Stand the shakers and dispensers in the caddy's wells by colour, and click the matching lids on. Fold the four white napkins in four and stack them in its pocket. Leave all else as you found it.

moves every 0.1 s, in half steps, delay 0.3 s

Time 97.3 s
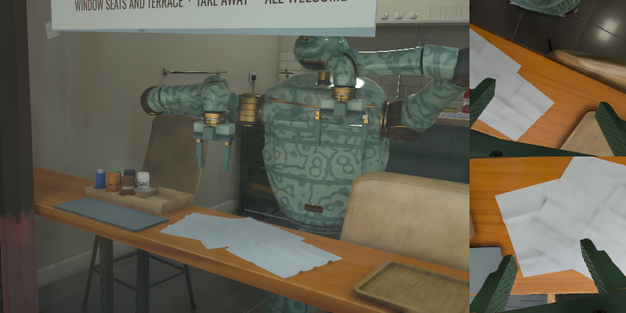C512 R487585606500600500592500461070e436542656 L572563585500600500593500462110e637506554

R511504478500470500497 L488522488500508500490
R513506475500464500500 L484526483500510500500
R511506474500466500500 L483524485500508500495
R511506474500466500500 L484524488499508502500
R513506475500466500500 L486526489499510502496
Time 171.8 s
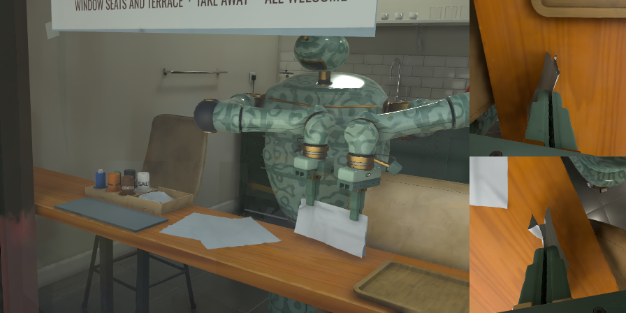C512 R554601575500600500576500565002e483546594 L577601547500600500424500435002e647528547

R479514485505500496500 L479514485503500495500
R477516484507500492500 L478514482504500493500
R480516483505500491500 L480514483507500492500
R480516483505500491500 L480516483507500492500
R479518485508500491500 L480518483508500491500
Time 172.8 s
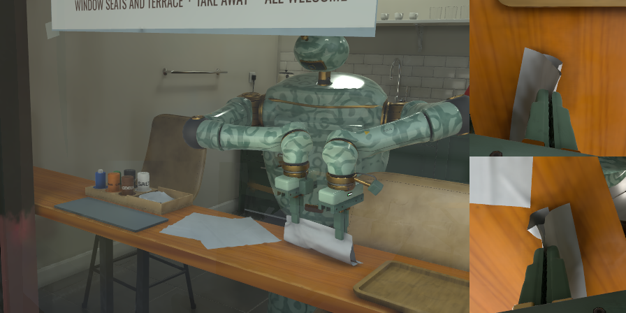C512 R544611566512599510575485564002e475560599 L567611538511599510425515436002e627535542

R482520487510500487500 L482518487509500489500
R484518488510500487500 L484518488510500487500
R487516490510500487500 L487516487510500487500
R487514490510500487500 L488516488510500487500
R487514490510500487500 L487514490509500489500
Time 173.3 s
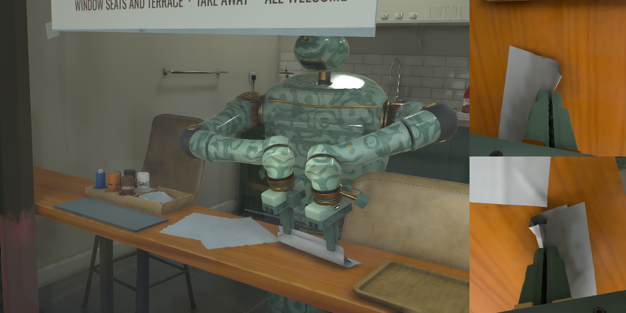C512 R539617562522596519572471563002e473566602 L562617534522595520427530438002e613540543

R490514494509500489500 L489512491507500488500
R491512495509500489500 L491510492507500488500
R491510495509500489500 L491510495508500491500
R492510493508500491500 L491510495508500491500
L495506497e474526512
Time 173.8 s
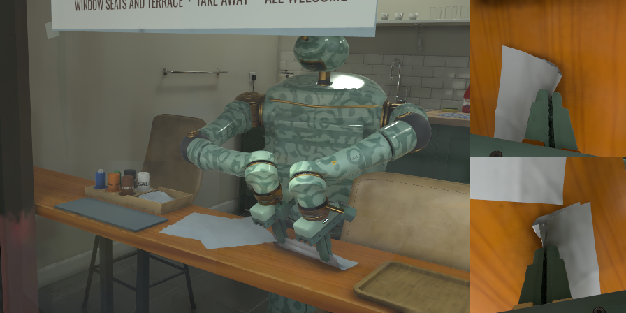C512 R536621559533590528568457559002e474570602 L559621531533590528432544441002e600547546

R499500502501502498500
R501498503
hold
hold
hold
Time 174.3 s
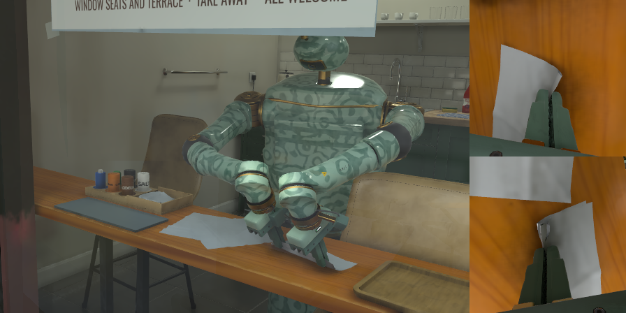C512 R534623558538587532566450557002e475571602 L557623529538587533434550443002e594551548

R500498500500500500520 L500498500500500500520
R497496498500498500522 L497496498500500500522
R493492496 L493494496e491510504
R492490493500500500500 L491490495e491512504
R491488492 L490488494e487510506
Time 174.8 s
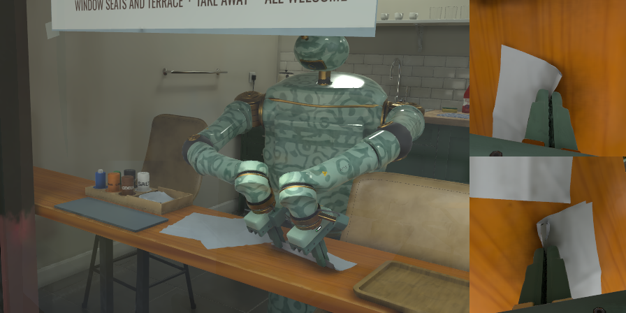C512 R534623558538587532566450556021e475571602 L557623529538587533434550443022e594551548

R489484491499500502510 L489484491499500502510e488504504
R487470490492500509500 L487470490493500508500e513490494
R487454490485500517503 L487454490485500517503e546472479
R495450497481500524500 L498450496479500523500
R506456506476500528500 L508456507477500526503
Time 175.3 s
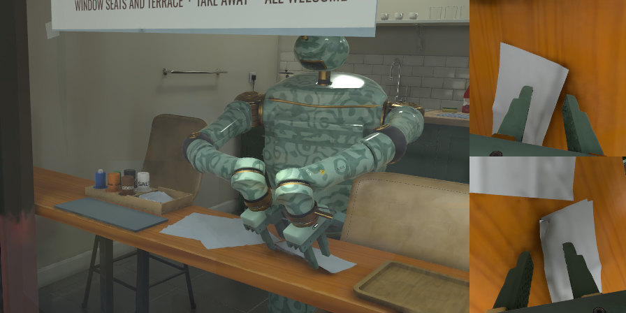C512 R532620555538587532566451557034e475569602 L555620527537587533434549443034e592553549

R511460509475500529500 L512460512477500530500
R513460510478500529505 L512460512477500530500
R513458510478500529500 L513458510478500529500
R511460509477500526500 L513460510480500525500
R508474507485500517500 L506474509488500516500
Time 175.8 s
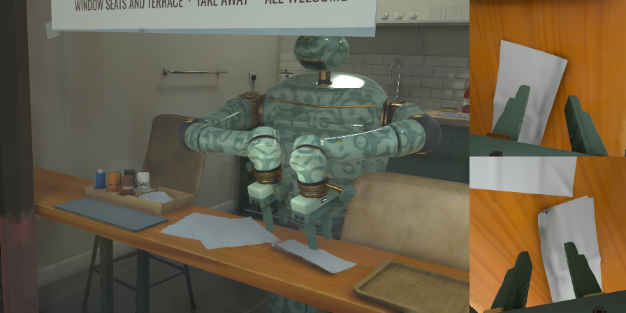C512 R531609555518597514574477564037e472558601 L554609527518597515426523437040e612545543

L502490504497500505503
L499500502500500500500
hold
hold
hold
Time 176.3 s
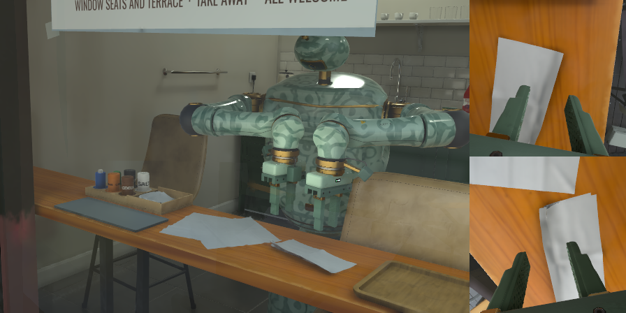C512 R533601557500600499576501565042e473549599 L556601529500600500424500435043e627541542

R500498500
hold
hold
R505500499500514500500e507502497 L519492488500500500505
R512502496500528500500 L535488477500502500510
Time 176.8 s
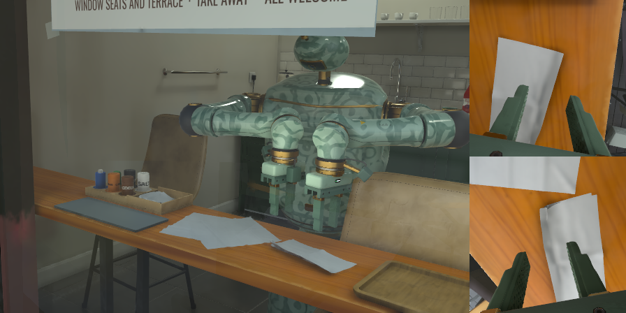C512 R533601557500600500576500565042e473549599 L556601529500600500424500435043e627542542

R516502496500536500500 L545486471
R515500495500536500500 L544486473500502500506
R513500494500534500500 L543484472
R512502496500534500500 L543484472500500500506
R514502497500536500500 L543486472500500500500
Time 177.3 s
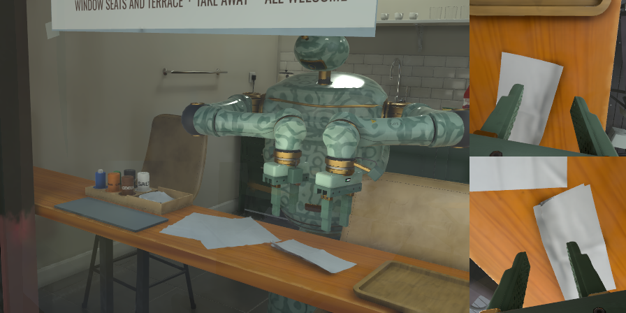C512 R535602556500600500586500551042e475548598 L563600525500600500424500435053e632541542

R515502495499536502500 L544486473498502499505
R515500495500534500500 L544486473
R515502495500534500503 L541486475
R515502495500536500500e513498494 L523490486500500500500
R515502495500536500500 L508496495
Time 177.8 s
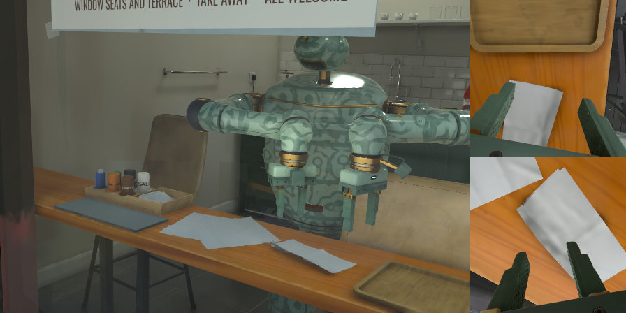C512 R539603554499600500599501517042e480544596 L576595516500600500423500436070e643540544

R514502497500534500500
R512500496500534500500
R515500495500534500500
R515502495500534500500
R513502494498534499500
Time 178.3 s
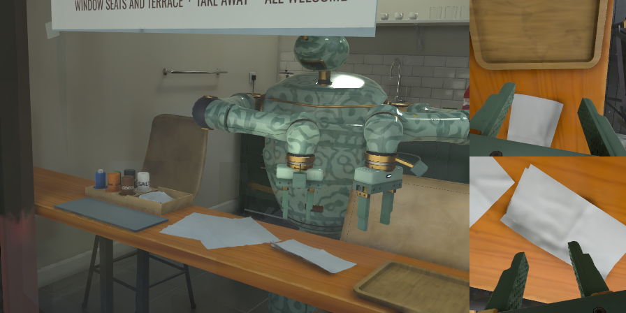C512 R542604553499600500599501487045e483543594 L580594514500600500423500437070e645540544

R512502496498534499500
R514502497499536502500
R515500495500536500500
R515500495500534500500
R512502496500534500500
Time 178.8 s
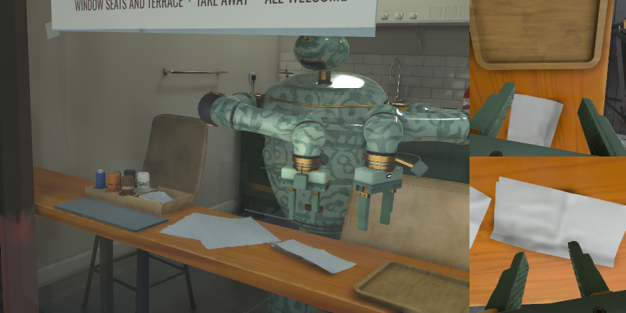C512 R546604551500600500590500456045e487540593 L580594514500600500423500436070e645540544

R515502495500534500500
R514502497500532500500
R508500498500520500500
hold
hold
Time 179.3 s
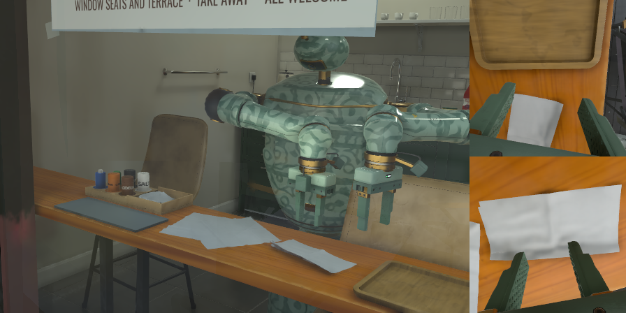C512 R550605549500600500570501429045e492537591 L580594514500600500423500436070e645540544

R500498500500500500500
hold
R499512502
R497534501
R497550498
R497556498
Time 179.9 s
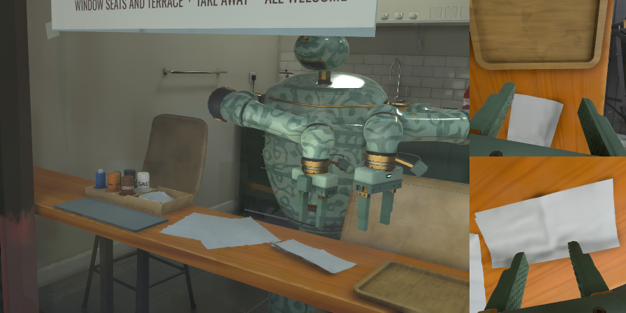C512 R551605549500600501563501423045e493537591 L580594514500600500423500436070e645540544

R497554498
R498554499
R497544501
R499528502
R500518500
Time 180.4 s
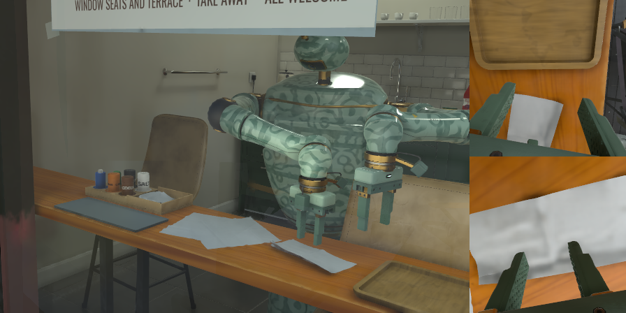C512 R550619548500600501564501423045e494547590 L580594514500600500423500436070e645540544

R502516501
R500512500
hold
R499504502
hold
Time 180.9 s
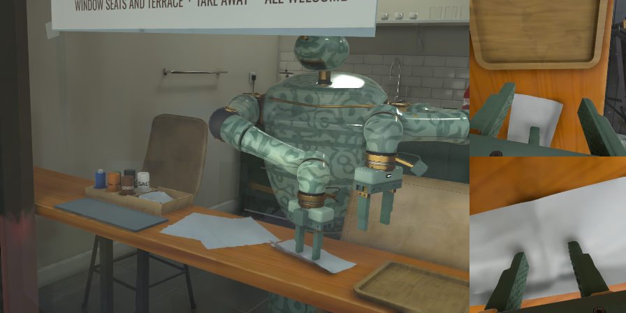C512 R550626548500600501564501423045e494550590 L580594514500600500423500436070e645540544

hold
hold
R499504502502502501490
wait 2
R499506502
R499506502500500500490
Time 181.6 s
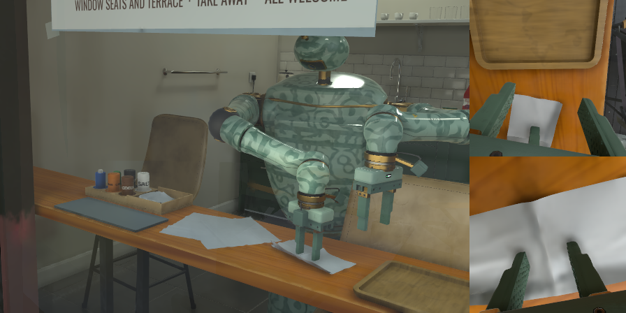C512 R550626548500600500563500423035e494550590 L580594514500600500423500436070e645540544

R499506502500500500490
R498506503502500501497
hold
R499506502502500501490
hold
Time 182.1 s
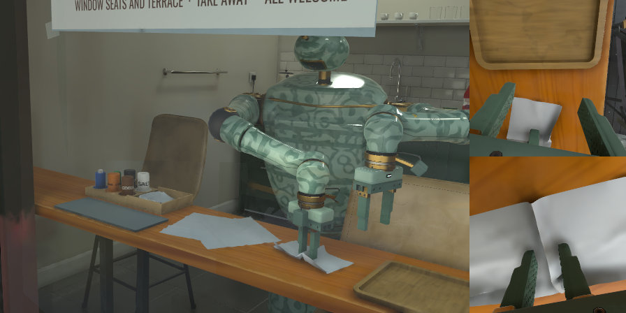C512 R550626548500600500563499423022e494550590 L580594514500600500423500436070e645540544

hold
hold
R499506502500500500494
R499506502500500500494
R498506503502500501495
hold
